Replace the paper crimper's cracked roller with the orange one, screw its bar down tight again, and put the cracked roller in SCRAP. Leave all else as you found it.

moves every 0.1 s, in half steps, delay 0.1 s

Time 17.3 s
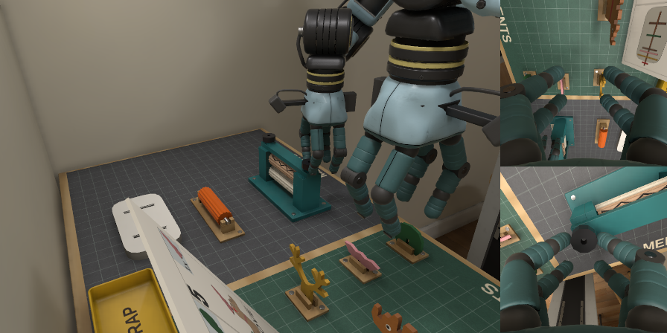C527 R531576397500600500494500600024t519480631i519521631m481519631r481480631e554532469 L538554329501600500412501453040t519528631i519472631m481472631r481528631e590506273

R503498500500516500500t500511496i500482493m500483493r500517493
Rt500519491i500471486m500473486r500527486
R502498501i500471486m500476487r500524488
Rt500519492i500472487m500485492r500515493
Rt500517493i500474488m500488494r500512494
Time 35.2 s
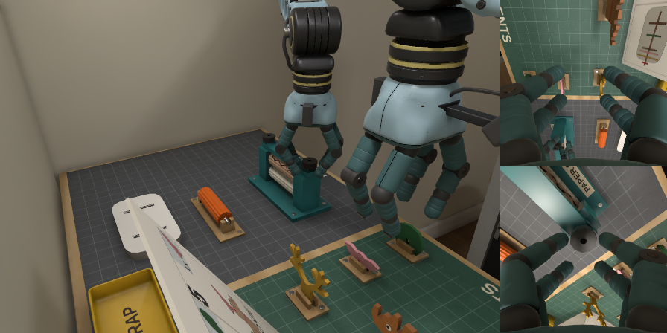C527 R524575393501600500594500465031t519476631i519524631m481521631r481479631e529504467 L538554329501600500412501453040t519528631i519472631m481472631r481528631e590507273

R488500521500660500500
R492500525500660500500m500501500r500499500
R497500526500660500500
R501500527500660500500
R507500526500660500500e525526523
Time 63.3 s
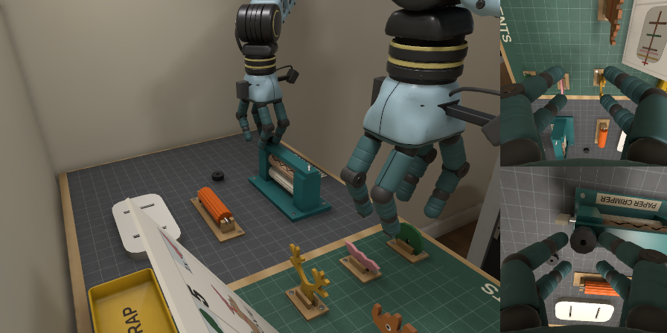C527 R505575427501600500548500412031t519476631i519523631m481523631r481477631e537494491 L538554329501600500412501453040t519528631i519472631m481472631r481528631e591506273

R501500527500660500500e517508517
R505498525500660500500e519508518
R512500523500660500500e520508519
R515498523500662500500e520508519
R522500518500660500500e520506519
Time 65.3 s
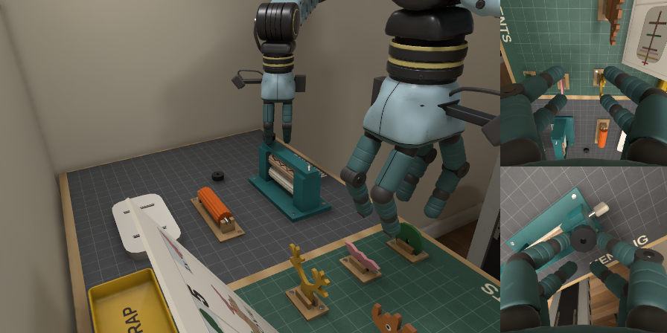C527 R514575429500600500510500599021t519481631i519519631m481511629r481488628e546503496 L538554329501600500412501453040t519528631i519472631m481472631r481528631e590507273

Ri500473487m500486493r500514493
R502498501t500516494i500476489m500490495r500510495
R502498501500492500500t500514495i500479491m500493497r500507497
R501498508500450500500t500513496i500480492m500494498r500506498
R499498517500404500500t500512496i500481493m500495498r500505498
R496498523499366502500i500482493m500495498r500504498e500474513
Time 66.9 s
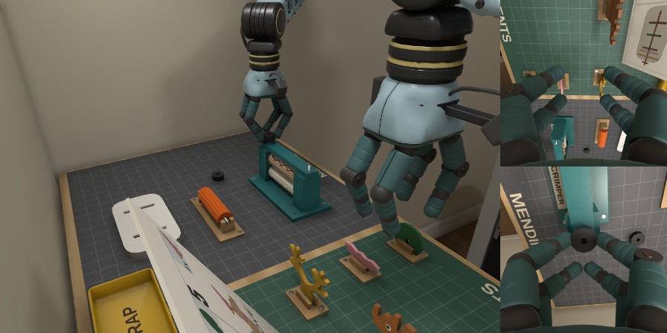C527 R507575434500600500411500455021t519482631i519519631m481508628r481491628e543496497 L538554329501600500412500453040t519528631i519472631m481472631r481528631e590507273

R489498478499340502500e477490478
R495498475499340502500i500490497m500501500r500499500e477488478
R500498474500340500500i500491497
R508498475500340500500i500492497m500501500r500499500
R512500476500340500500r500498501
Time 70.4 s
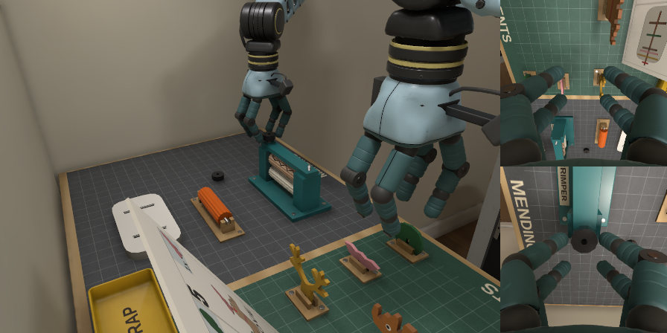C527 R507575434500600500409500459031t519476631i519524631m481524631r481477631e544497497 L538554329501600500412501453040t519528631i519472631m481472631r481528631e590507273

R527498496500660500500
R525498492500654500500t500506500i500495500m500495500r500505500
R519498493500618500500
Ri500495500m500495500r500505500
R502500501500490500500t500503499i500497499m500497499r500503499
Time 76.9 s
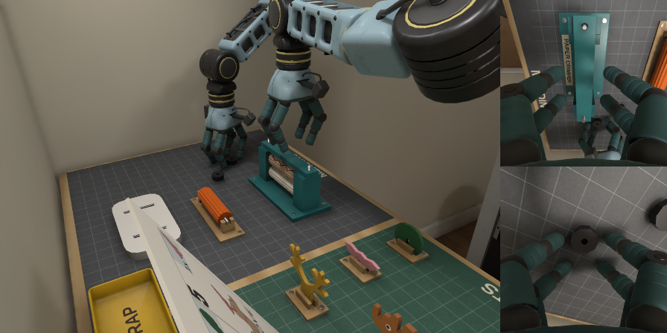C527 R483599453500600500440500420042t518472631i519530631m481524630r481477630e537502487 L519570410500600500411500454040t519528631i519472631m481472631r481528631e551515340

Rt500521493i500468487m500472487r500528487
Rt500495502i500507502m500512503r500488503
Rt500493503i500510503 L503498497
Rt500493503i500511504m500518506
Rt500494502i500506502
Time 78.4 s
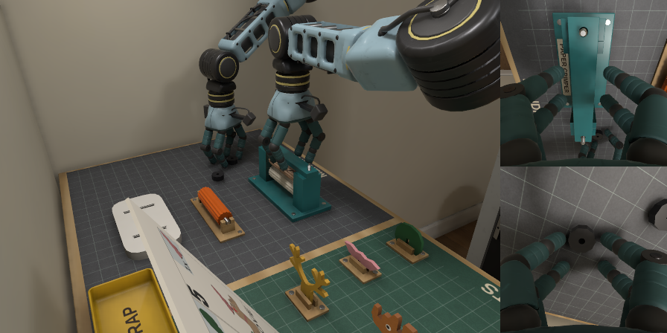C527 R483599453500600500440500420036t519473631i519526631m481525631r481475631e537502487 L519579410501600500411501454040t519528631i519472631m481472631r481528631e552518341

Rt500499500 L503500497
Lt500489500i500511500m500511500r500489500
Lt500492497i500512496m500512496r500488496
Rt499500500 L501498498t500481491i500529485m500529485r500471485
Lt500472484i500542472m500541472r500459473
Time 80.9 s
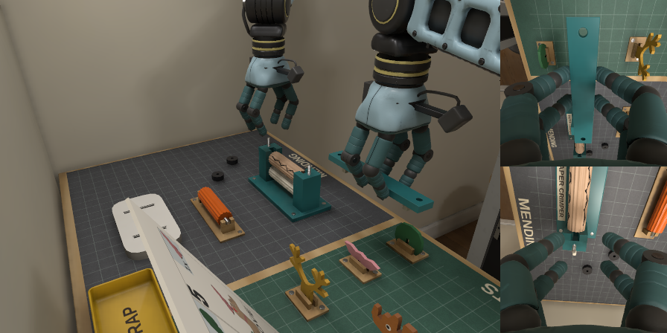C527 R510567421499600501416500445039t519472631i519527631m481528631r481472631e536492490 L545563355500600501411500454019t519517630i519482631m481482631r481517630e575513285

R530524470
R516512487
hold
hold
hold
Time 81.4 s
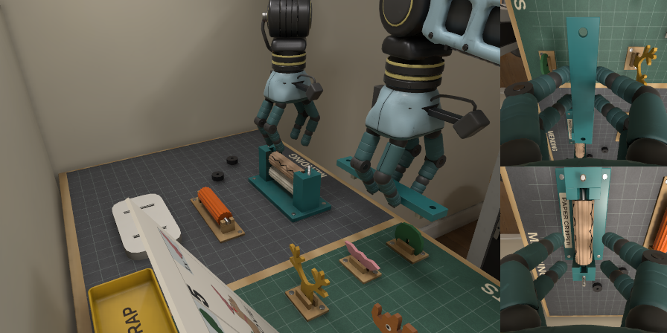C527 R517572413500600500411500453039t519472631i519527631m481528631r481472631e534496485 L546563352500600500411500454019t519517630i519482631m481482631r481517630e577512282

hold
R502516501
R502536501
R502556501
R502564501
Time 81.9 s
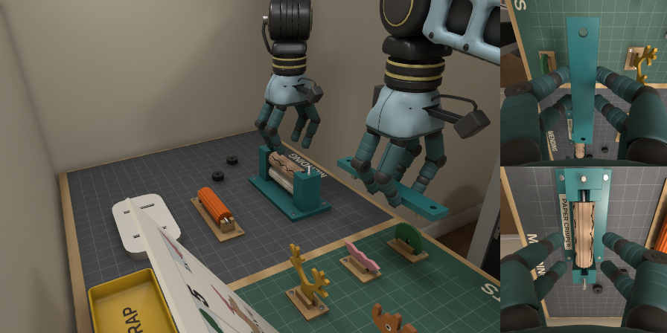C527 R517574413500600500412500453039t519472631i519527631m481528631r481472631e534497485 L546563352500600500411500454019t519517630i519482631m481482631r481517630e577512282

R503558500
R503546500
R503530500
R502518501 Lt500472485i500544467m500544467
R503510500
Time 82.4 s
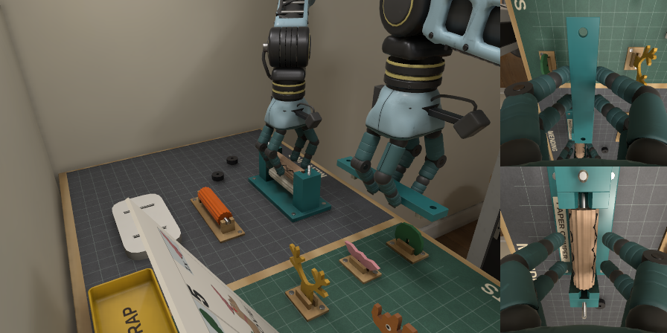C527 R517584413500600500412500453039t519472631i519527631m481528631r481472631e534501482 L546563352500600500411500454019t519517630i519482631m481482631r481517630e577512282

Rt500506500i500495500m500494500r500505500
Rt500505500i500497500m500496500r500504500
R502498501t500510498i500486497m500485497r500514497
Rt500504500i500497500m500496500r500504500
Ri500500501m500496500r500503501
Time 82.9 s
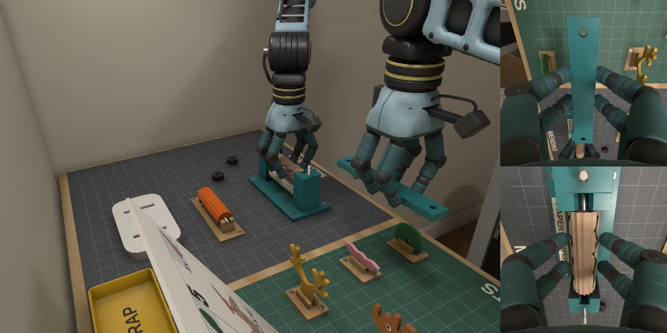C527 R517586413500600500412500453028t519478631i519523630m481523631r481478630e535502482 L546563352500600500411500454019t519517630i519482631m481482631r481517630e577512282

Rt500511496i500484495m500483494r500516495
Rt500523489i500465483m500465482r500534483
Rt500532482i500454469m500454468r500545469
Rt500530483
R503496500t500529484r500542470
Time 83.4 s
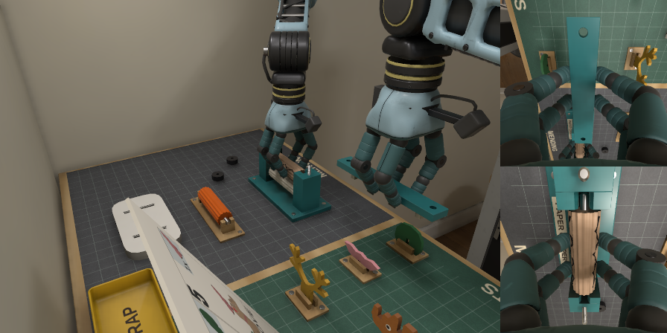C527 R517586413500600500412500453022t519482630i519520630m481520631r481481630e535502482 L546563352500600500411500454019t519517630i519482631m481482631r481517630e577512282

R503480500
R498460499
R489440494e490472502
R475432487e484468494
R443446468
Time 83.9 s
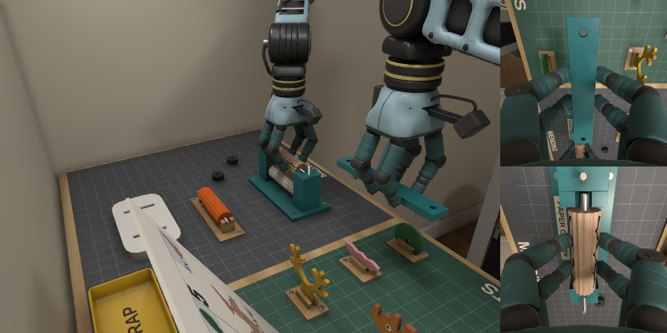C527 R517581413500600500412500453022t519482629i519520630m481520631r481482630e534500483 L546563352500600500411500454019t519517630i519482631m481482631r481517630e577512282

R413474454
R404520447
R415560453
R443594468
R472608484
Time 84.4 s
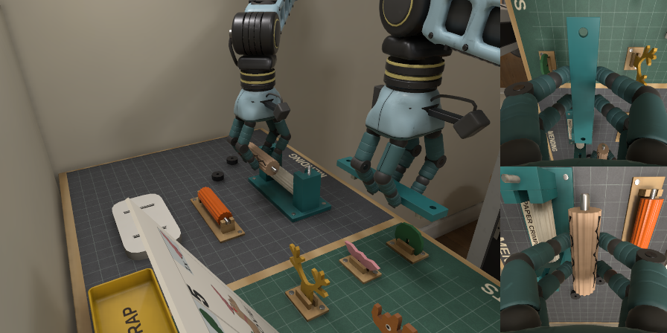C527 R502579405501600500412501453022t519482629i519520630m481520631r481482630e529500473 L546563352500600500411500454019t519517630i519482631m481482631r481517630e577512282

R491598495e507544457
R500576500e507530470
R503550503 L502498501
R502530501t500522490i500464479m500463479r500534481
Rt500508497i500486495m500486495r500513495
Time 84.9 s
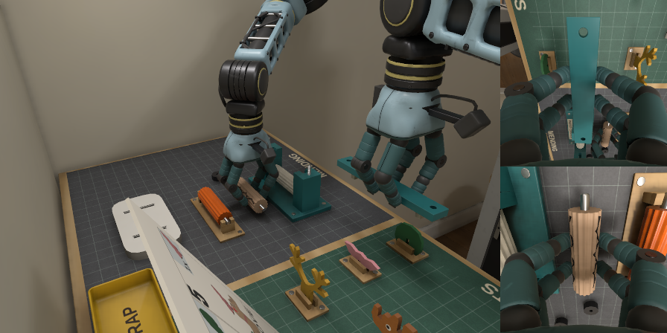C527 R498596403500600500411501453022t519482629i519520630m481520631r481482630e530507464 L546563352500600500411500454019t519517630i519482631m481482631r481517630e577512282

R503508500t500499500i500501500m500501500r500499500
Rt500497500i500503500m500503500r500497500
Rt500496500i500505500m500505500r500496500
Rt500493501i500506500m500506500r500493500
hold
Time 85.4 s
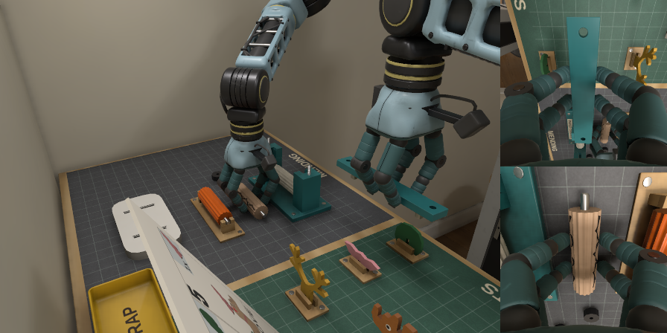C527 R498598403500600500412500453029t519478630i519524631m481523631r481478630e530508463 L546563352500600500411500454019t519517630i519482631m481482631r481517630e577512282

Ri500502500r500496501 Lt500473486i500544466
Rm500501500
hold
Rt500499500
R502482501
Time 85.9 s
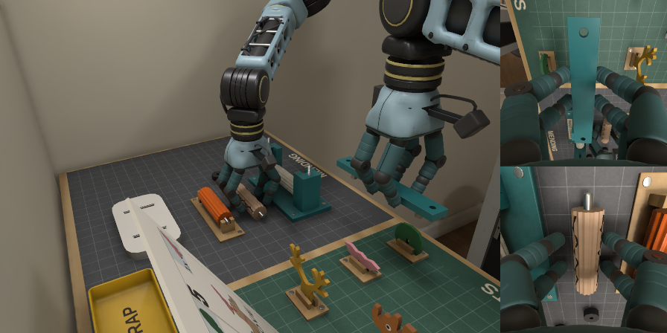C527 R498598403500600500412500453039t519473631i519528631m481528631r481472631e530508463 L546563352500600500411500454019t519517630i519482630m481482631r481517630e577512282

R502458501
R496436499
R487424494
R461432481
R433450465
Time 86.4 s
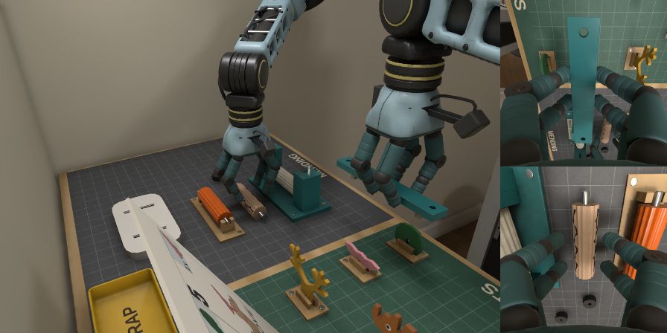C527 R497590403500600500411500453039t519472631i519528631m481528631r481472631e529505466 L546563352500600500411500454019t519517630i519482630m481482631r481517630e577512282

R418470458
R422484459
R445492470
hold
hold
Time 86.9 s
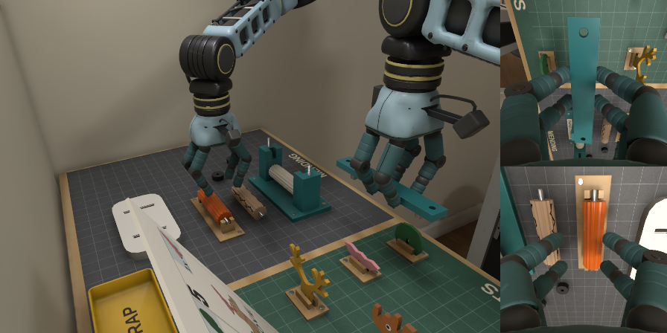C527 R483584396501600500412501453039t519472631i519528631m481528631r481472631e526503454 L546563352500600500411500454019t519517630i519482630m481482631r481517630e577512282

R497498500
hold
hold
hold
hold
R503524500
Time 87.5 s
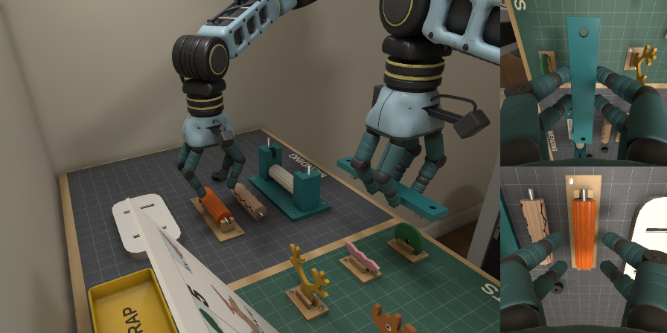C527 R482584395500600500412500453039t519472631i519528631m481528631r481472631e526503452 L546563352500600500411500454019t519517630i519482630m481482631r481517630e577512282

R501548498
R501562498
R503558500e510522466
R503542500
R503526500
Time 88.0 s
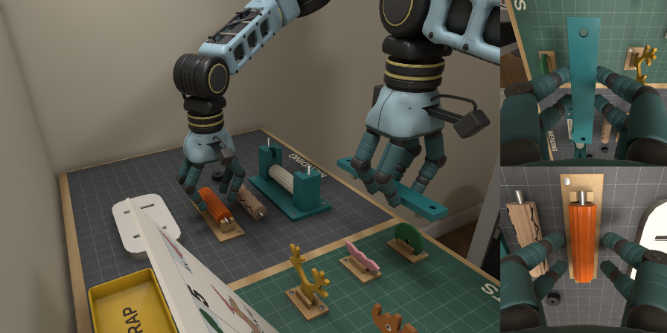C527 R482592395500600500411500453039t519472631i519528631m481528631r481472631e528507448 L546563352500600500411500454019t519517630i519482630m481482631r481517630e577512282

hold
Rt500505500i500495500m500494500r500506500 Lt500473487m500544466
R503500503t500511500i500489500m500488500r500512500
Rt500509500i500492500m500492500r500508500
Rt500508498i500487497m500487496r500514496
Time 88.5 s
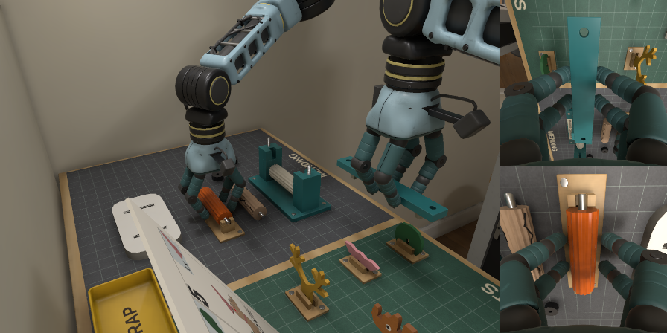C527 R482595394500600500412500453031t519477631i519524631m481523631r481477631e528508446 L546563352500600500411500454019t519517630i519482630m481482630r481517630e577512282

Rt500518492i500471486m500470485r500530485
R502498501t500528484i500457471m500457470r500543470
Rt500529483i500456469m500456468r500544468
Rt500528484i500457470m500456469r500543469
Rt500528485
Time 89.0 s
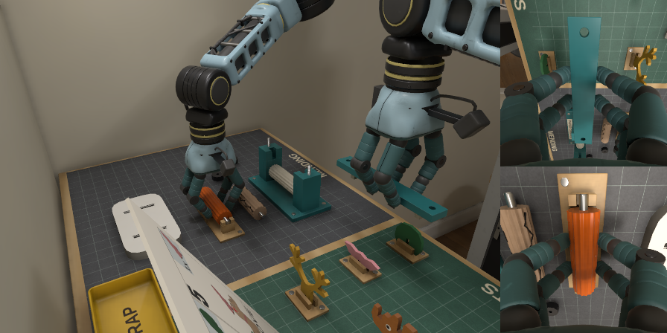C527 R482595395500600500412500453022t519481629i519519630m481519630r481481630e528508446 L546563352500600500411500454019t519517630i519483630m481482630r481517630e577512282

hold
hold
R502496501
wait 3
R502478501
R502456501
R507426504
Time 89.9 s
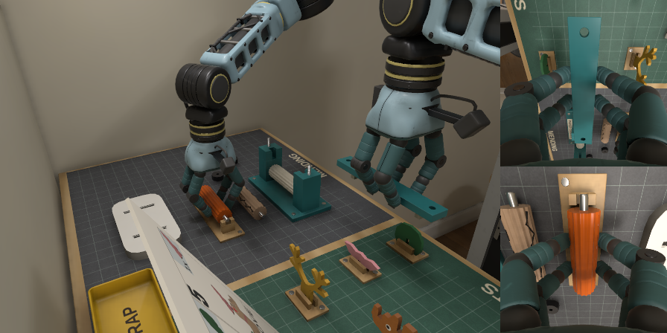C527 R482594395500600500412500453022t519482629i519520630m481519630r481481630e528507447 L546563352500600500411500454019t519517630i519483630m481482630r481517630e577512282

R518408510
R546402525
R581412544e497458604
R611438561e509466614
R629464570e522476614
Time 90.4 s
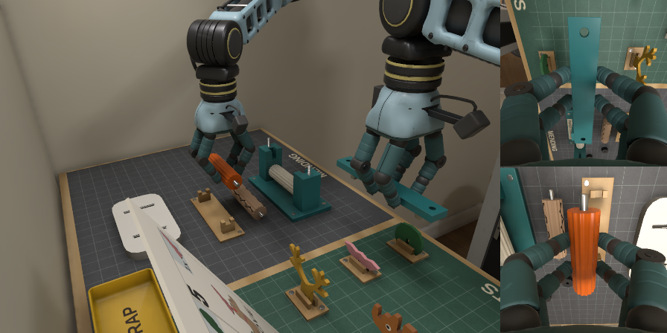C527 R489577398499600500412499453022t519482629i519520630m481519630r481481630e526500460 L546563352500600500411501454019t519517630i519483630m481482630r481517630e577512282

R634482570
R630494569
R609504556
R584514543t500527486
R554514526
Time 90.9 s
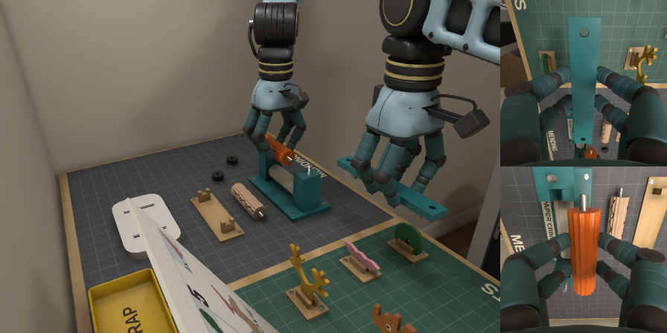C527 R513574411499600500412499453022t519482629i519520630m481519630r481481630e532497481 L546563352500600500411501454019t519517630i519483630m481482630r481517630e577512282

hold
hold
hold
hold
hold
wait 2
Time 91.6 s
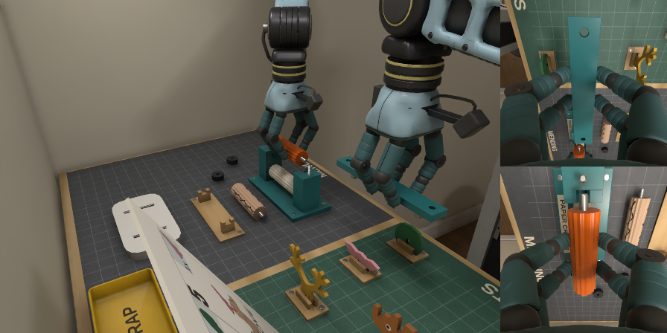C527 R517576413500600500412500453022t519482629i519520630m481519630r481481630e534498484 L546563352500600500411500454019t519517630i519483630m481482630r481517630e577512282

hold
R503500500
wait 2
R503512500
R503524500500502500500
R503534500
R503538500
R503540500
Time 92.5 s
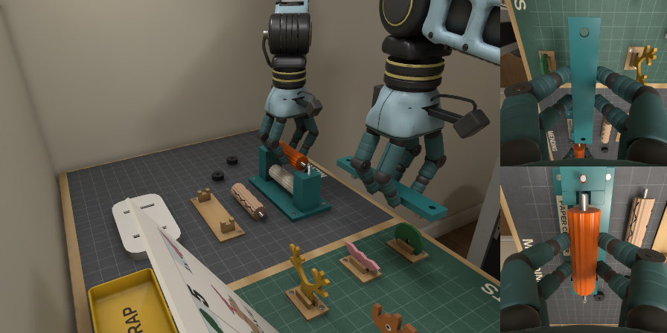C527 R517579413500600500411500454022t519482629i519520630m481519630r481481630e534499484 L546563352500600500411500454019t519517630i519483630m481482630r481517630e577512282

R502538501t499527487i500457469
R503526500
R502514501
hold
hold
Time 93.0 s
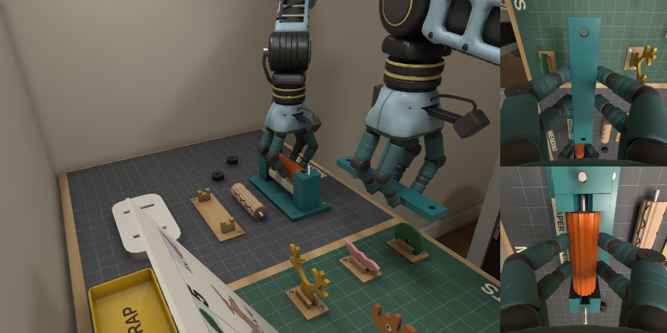C527 R517586413500600500411500454022t518481629i519519630m481519630r481481630e535502482 L546563352500600500411500454019t519517630i519483630m481482630r481517630e577512282

hold
R503500500t500514494i500475488m500474488r500525488
Rt500501500i500501500m500501500r500500501
Rt500498500i500502500m500502500r500498500
Rt500496500i500504500m500504500r500496500
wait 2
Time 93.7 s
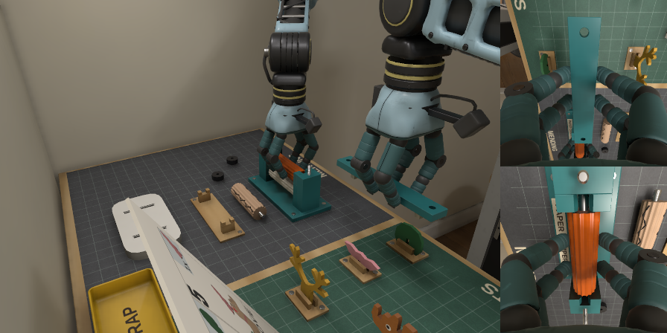C527 R518586413500600500411500454028t518478630i519523630m481523631r481479631e535502482 L546563352500600500411500454019t519517630i519483630m481482630r481517630e577512282

Ri500502500m500502500r500497500
Rt500498501m500502500r500497500
R502484501i500502500e496488502
R502458501t500498501e493476505
R496428502500494500500i500501501
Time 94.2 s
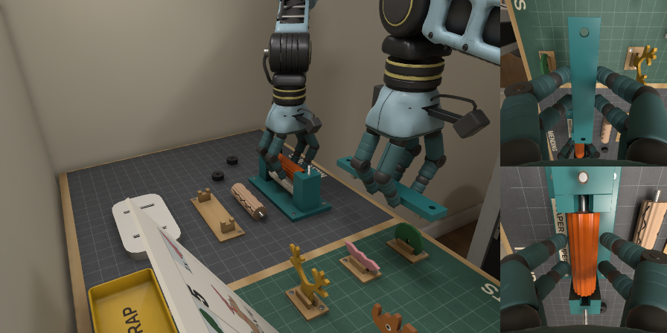C527 R518586413500600500411500454033t518475630i519525630m481525631r481475631e534502482 L546563352500600500411500454019t519517630i519483630m481482630r481517630e577512282

R486406507500484500500t500499501
R458408520500474500500m500501500r500499500 L496500515
R420428540500468500500 L484500538
R385456558500464500500 L467502571
R362478570500464500500 L450502604
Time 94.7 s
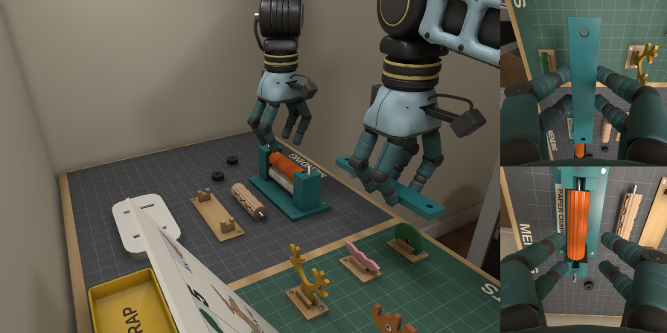C527 R512570416500600500417500444036t518474631i519526631m481526631r481474631e534494486 L545563354500600500411501454019t519517630i519483630m481482630r481517630e575513284

R356498573500464500500 L440502632
R359518573500464500500 L434502645
R378548563502464501500e482514462 L432502651
R405584549500464503500e480530449 L433502653
R439604530500464503500 L435504651
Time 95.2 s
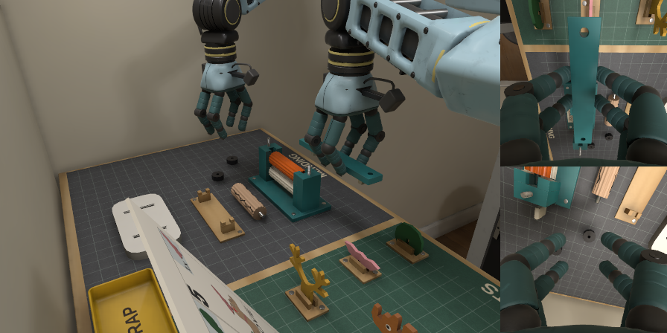C527 R484571429501600499433501426036t518474631i519526631m481526631r481473631e532493484 L533564378501600500411501454019t519517630i519483630m481483630r481517630e559519307

R466602516502464504500 L436506647
R486578504502470504500 L444514627
R497546500 L455522598502500504500t500473487m500544465r500457468
L472534562
L486542533
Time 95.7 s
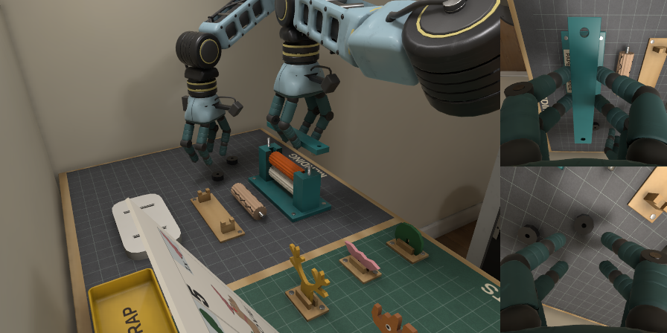C527 R476588433501600500451500413036t518474631i519526631m481527631r481473631e530500476 L521567405502600499411501454019t519518630i519483630m481483630r481517630e551516335

R504502495 L495540512
L499526502
hold
hold
hold
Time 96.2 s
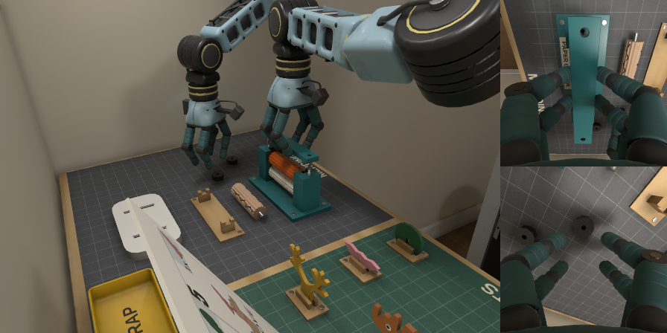C527 R476589433500600500452500412036t518474631i519526631m481527631r481473631e530500476 L519573410500600500411500454019t519518630i519483630m481483630r481517630e551516340

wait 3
R503496497
hold
R503496497
hold
hold
L503502500500498500500
L503506500
L503512500
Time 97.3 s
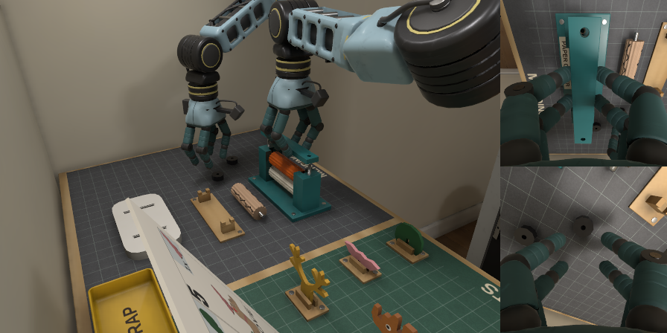C527 R476589433500600500452500412036t518474631i519526631m481527631r481473631e530500475 L519573410500600500411500454019t519518630i519483630m481483630r481517630e551517340

L503516500
L504514498
hold
hold
hold
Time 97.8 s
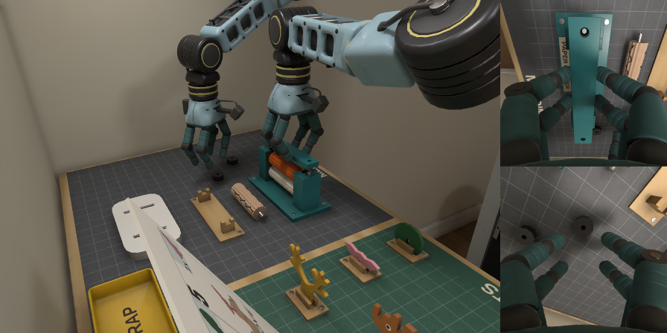C527 R476589433500600500452500412036t518474631i519526631m481527631r481473631e530500475 L519576410500600500412500453019t519518630i519483630m481483630r481517630e552517341

hold
R504520498 L501508498
R504542498 L501518498
R504552498 L501520498
R503548500 L501516498t500479492i500535478m500536477r500465479
R501534498 L503510500t500493498i500514495m500514495r500487495
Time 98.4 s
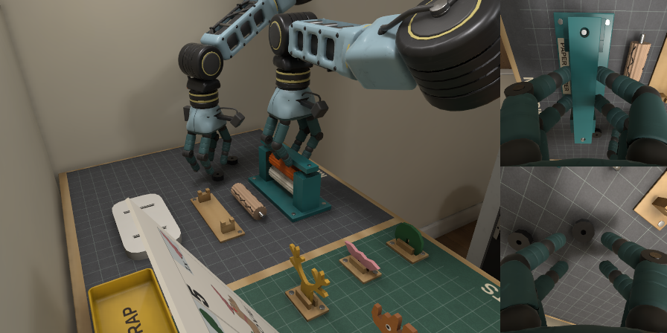C527 R476594433500600500452500412036t518474631i519526631m481527631r481473631e530503473 L519578410500600500412500453019t519518630i519483630m481483630r481517630e552518341

R504522498 L504506498t500501500i500499500m500499500r500501500
R503510497 Lt500503500i500497500m500497500r500503500
R501504498t500506500i500495500m500495501r500505501 Lt500504500i500495500m500495500r500504500
Rm500491501r500510501 Lt500506500i500494500m500494500r500506500
R503498500t500506500i500495500m500496500r500505500
